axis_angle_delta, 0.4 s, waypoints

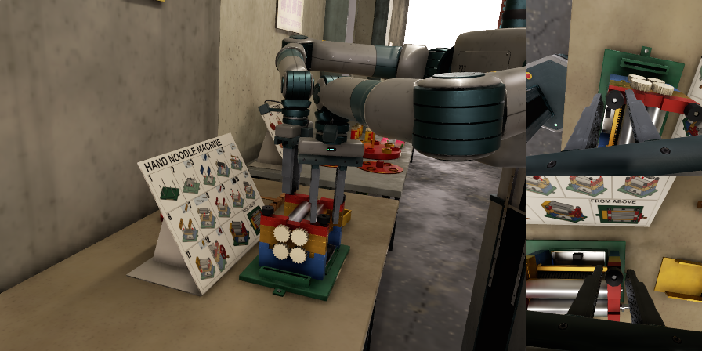R 527 -114 159, 0 0 -100, -61 -79 0, 36. L 501 101 159, 0 0 -100, 98 -20 0, 36. Base. Camera 778 923 483, -16 -95 -27, -99 15 5

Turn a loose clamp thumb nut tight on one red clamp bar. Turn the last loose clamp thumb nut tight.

right position: 0.0 0.0 0.1; rotation: 0.00 0.00 1.00 58.0
left position: 0.1 0.0 0.0; rotation: 0.00 0.00 1.00 58.1
base: 0.0 0.0 0.0
